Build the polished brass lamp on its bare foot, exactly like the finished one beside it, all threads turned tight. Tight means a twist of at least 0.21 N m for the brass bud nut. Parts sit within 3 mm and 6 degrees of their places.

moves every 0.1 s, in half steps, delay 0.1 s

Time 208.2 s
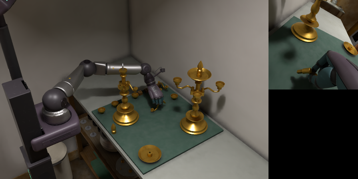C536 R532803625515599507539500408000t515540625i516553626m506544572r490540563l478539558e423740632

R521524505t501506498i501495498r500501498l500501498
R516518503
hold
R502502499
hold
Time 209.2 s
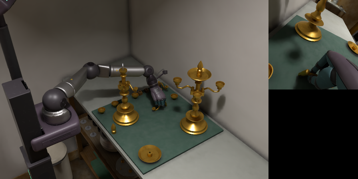C536 R535807626516599507539500408000t514537625i517549625m506544568r490541560l479540554e428742630

Rt500497500i499504501
Rt500495500i499506502
Rt501484499i498521501m500500503r500500502l500500502
Rt501481499i499521500m500500504r500499503
Rt501489499i499519499m500500504r500499503
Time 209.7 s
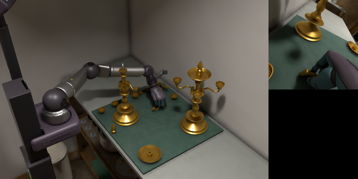C536 R536807626516599507539500408005t514530625i516557627m506544569r490541561l478540556e428742630

Ri499509499r500500502l500500501
Rt500501500m500500502r500500502l500500501
hold
hold
Rl500499501
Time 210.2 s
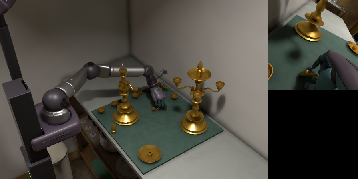C536 R536807626516599507539500408025t515519624i515574625m506544574r490540565l478540558e428742630

hold
R499496498
R497484497l501500501
R494468496
R491450493l501500501
R488438491e488472508
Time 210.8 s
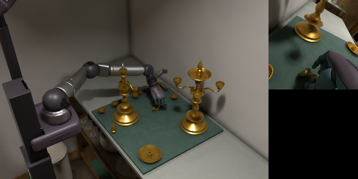C536 R535805626516599507539500408025t515519624i515574625m506544574r490540566l479540559e427741630

R488430491e484472508
R489430493
R489436493
R491446493
R494464494
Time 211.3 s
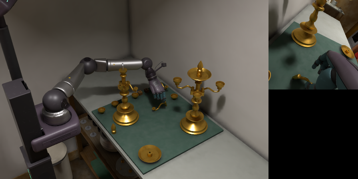C536 R533792625516599507539500408025t515519624i515574625m506544574r490540566l479540560e424735632

hold
hold
hold
hold
R494506496502496495500t500505500i500495500
R489514493506494487500
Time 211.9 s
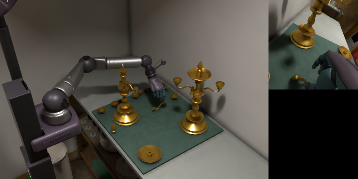C536 R533789625516599507539500408025t515519624i515574625m506544574r490540566l479540560e423733632

R479526488511490477500t500505500
R473534484515486469500t500504500i500495500
R470540481516484467500t500504500
R470540481518484466500t500502500i501498500e419526516
R474532482515486471500t500511498i501490498m500500498r500500499l500500498e434522511
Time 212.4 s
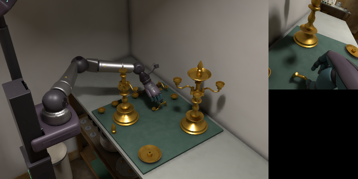C536 R529795624530594517547501412014t515527624i515567625m506544574r490540566l479540560e412735636

R479524484511490477500t500503499i500496499m499500500r500501500l500499500
R488512489507494485500t501510497i501490497m500500498r500501498l500500498
Rt499496501i499504501m500500501r500500501l500500501
hold
Rt499494502
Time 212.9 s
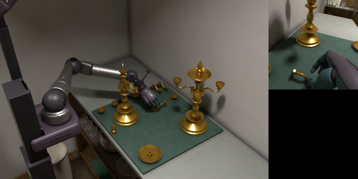C536 R527799622541588525552500414005t515533623i516561624m506543573r490540565l479539559e402738637

hold
hold
R504510501
R511524502
R517534505
R517536505
